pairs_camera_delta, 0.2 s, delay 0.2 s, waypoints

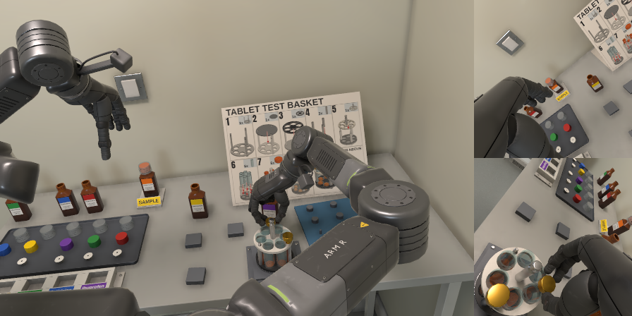R 83 150 929, 12 85 51, -99 4 15, 21, tips 12 29 123, 24 68 125, 6 63 123, -10 41 58, -22 41 53. L -234 -39 728, 12 85 51, -2 52 -85, 96, tips 15 12 123, 21 -106 124, 4 -106 125, -13 -107 122, -28 -104 102. Base. Camera 721, -11 -85 -51

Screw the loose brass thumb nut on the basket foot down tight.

R: position x=+0 y=+1 z=+0 rotation rx=-4.8 ry=-37.8 rz=-22.8 grip=-1 thumb thumb_x=+0 thumb_y=+1 thumb_z=+0 index index_x=+0 index_y=-1 index_z=+1 middle middle_x=+0 middle_y=-1 middle_z=+0 ring ring_x=+0 ring_y=+0 ring_z=+0 little little_x=+1 little_y=+0 little_z=+0 | L: position x=+0 y=+0 z=-1 rotation rx=+0.0 ry=+0.0 rz=+0.2 | base forward=+0 left=+0 turn_left=+0.0
